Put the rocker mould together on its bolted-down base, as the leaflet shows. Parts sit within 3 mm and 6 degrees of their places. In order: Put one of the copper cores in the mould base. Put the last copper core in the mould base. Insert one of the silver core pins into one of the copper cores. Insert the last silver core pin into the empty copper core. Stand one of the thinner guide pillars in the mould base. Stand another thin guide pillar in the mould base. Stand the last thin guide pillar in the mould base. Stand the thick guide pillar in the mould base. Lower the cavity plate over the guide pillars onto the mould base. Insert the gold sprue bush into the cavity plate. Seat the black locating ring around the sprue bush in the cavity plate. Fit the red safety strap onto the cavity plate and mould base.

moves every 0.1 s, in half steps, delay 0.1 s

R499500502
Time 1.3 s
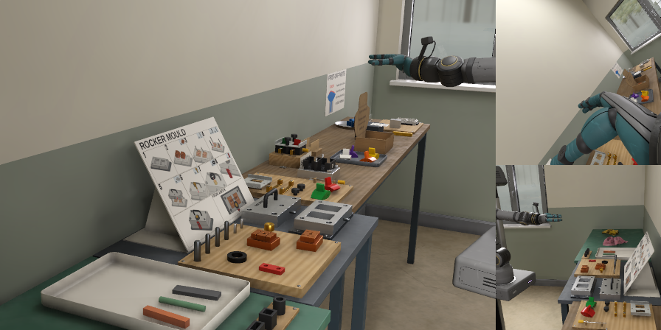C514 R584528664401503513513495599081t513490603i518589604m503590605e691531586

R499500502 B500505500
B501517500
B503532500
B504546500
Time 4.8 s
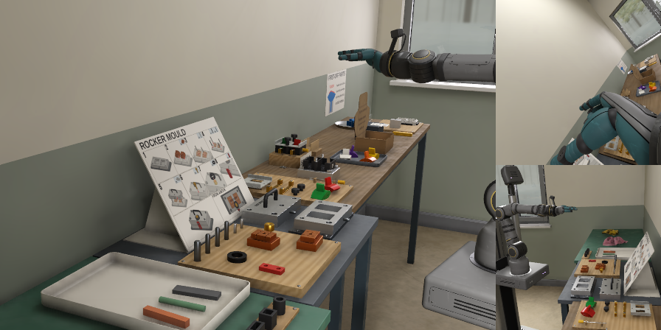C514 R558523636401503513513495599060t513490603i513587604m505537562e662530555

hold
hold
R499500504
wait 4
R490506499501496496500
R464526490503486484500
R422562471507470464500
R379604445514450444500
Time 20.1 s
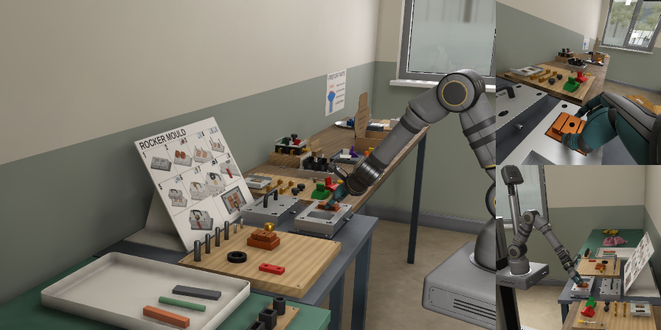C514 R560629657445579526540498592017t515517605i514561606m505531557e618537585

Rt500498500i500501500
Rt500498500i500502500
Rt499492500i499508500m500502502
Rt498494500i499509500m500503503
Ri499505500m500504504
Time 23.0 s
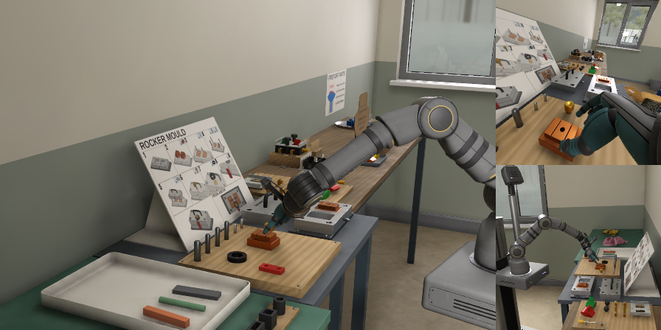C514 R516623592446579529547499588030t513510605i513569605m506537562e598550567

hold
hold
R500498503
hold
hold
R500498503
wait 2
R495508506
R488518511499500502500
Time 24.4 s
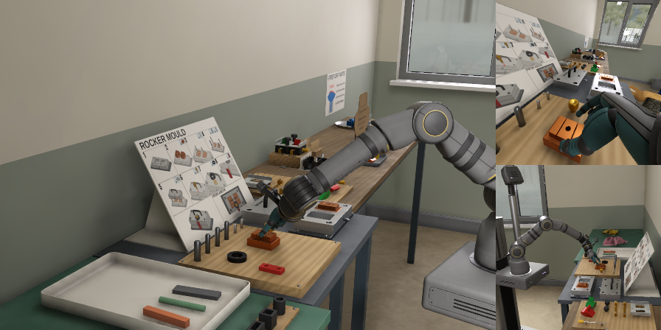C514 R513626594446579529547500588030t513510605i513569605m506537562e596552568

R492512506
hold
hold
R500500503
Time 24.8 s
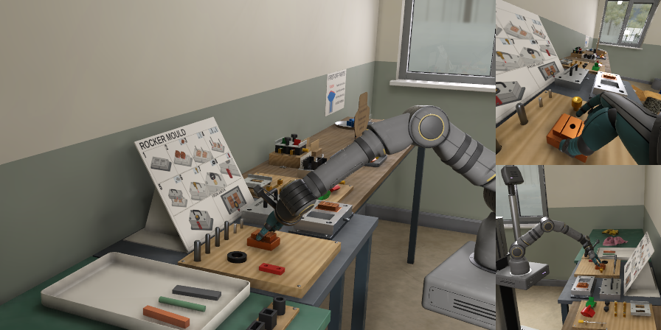C514 R512628595446579529547500588030t513510605i513569605m506537562e594555568

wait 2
Rt500505500i500495501
hold
Ri500495500
Rt500504500i500495500
Rt500504500i500494500
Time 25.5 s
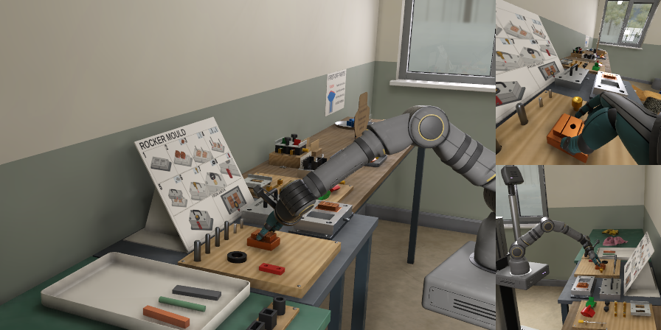C514 R511628595446579529547500588024t513514605i513564606m506537562e594555568

Rt500499500
Rt500499500
Rt501512497i501489497m500500499
Rt502525493i503477492m500500497
Rt503534489i504469487
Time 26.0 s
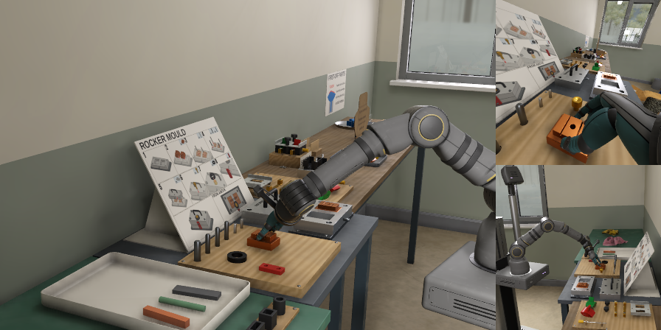C514 R512628595446579529547500588021t513514605i513560606m506537562e594555568

R502496501t503532489m500500497
R502494501t503532489i504469487m500500497
R502492501i503469486
R502490501m500500497
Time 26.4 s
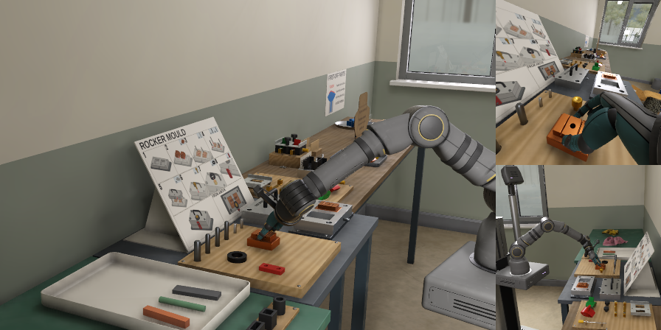C514 R512628595446579529547500588018t513517604i515559605m506537558e594555568

R503480503502500501500
R506464505502498504500
R519444518505494507500m500500498
R537430539506490508500
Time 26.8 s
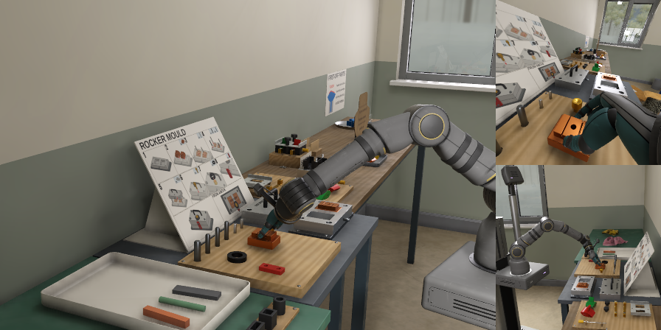C514 R512626595445578529547500588018t511517604i513559605m506537555e595554568

R559426563508488506500
R577438586506488502500t507532488m500501498
R588454598506490500500
R592472604
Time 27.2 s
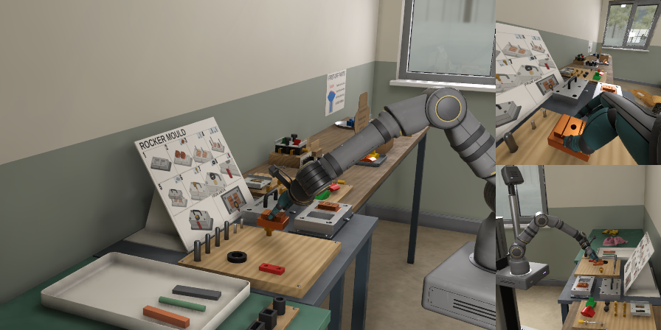C514 R519616603441575528541498591018t511517604i513559605m506537554e605543571

R597484605501498498500
R597492608498502499500
R597496608496502499500
R595502607496504499500
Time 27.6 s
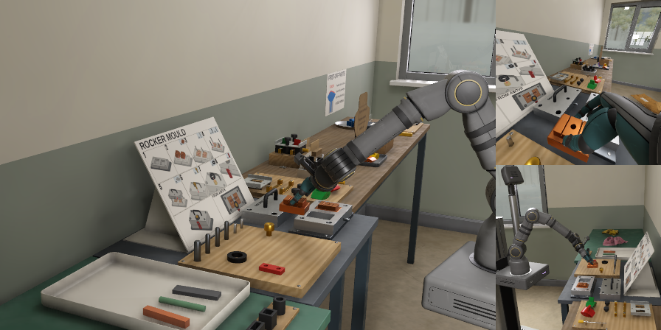C514 R534613620440575528539497592019t512517604i513559605m506538552e617535574

R588512598494506498500
R573526580492506494500
R552536557492506494500
R530540533
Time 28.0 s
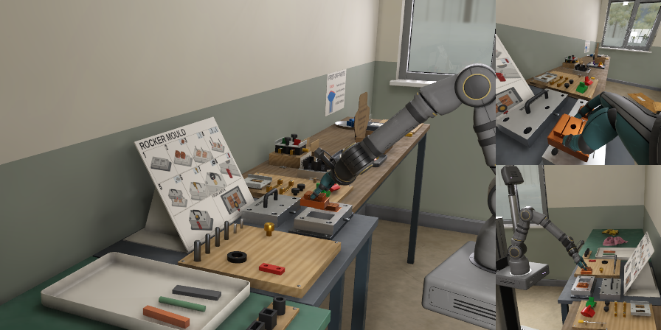C514 R548615637442577527541499591019t512517604i513559605m506538552e624533577

R514532514
hold
hold
hold
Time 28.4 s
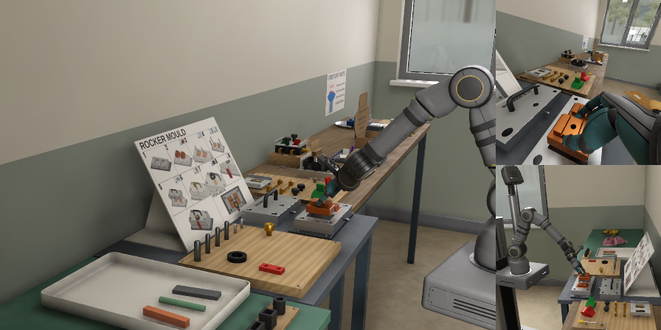C514 R551621641444579526542501591019t512517604i513559605m506538552e622534579

hold
hold
hold
R501496498
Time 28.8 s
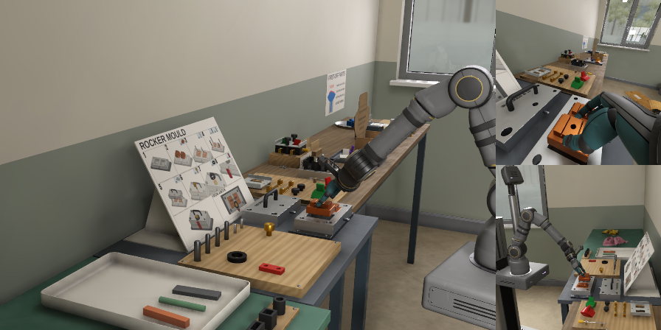C514 R551622641444579526543501591019t512517604i513559605m506538552e622534579

hold
hold
hold
Ri505469487m499496502
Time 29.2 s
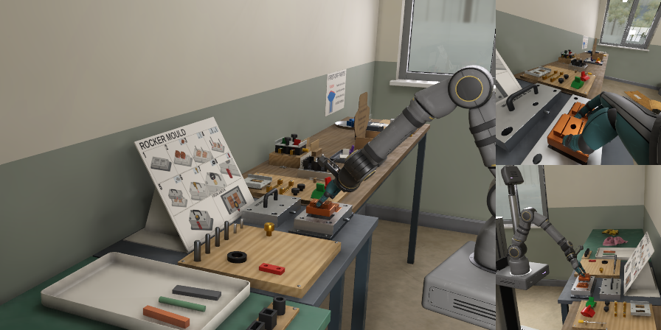C514 R551622640444579526543501591019t512517604i513559605m506538552e621534579

hold
Rm499496503
Rm500497503
Rm500497503
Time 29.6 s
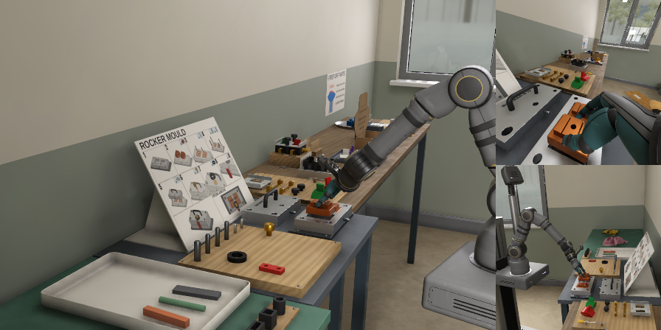C514 R551622640444579526543501590017t512517604i512559605m505534555e621534579

hold
hold
hold
hold
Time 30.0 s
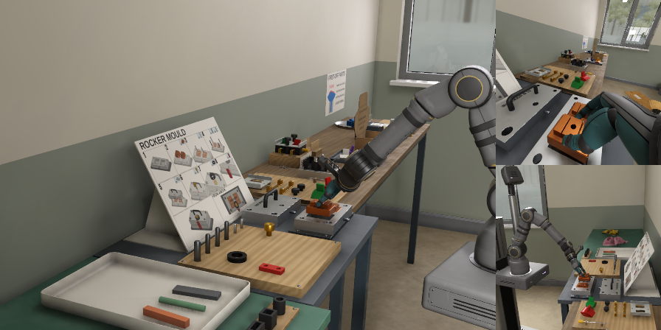C514 R551622640444579526543501590015t513517604i512559605m505531558e621534579

R503498500501496498500
R503502500504494498500
R503506500
R503508500
R503510500500498500500
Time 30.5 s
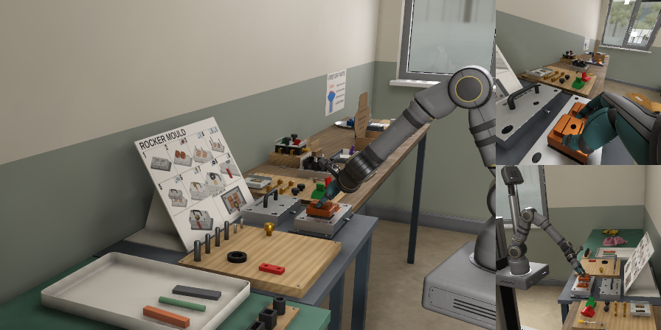C514 R551622640444579526541499591015t513517604i512559605m505531558e621534579

R503510500
R502512501
R500514500
R500514500
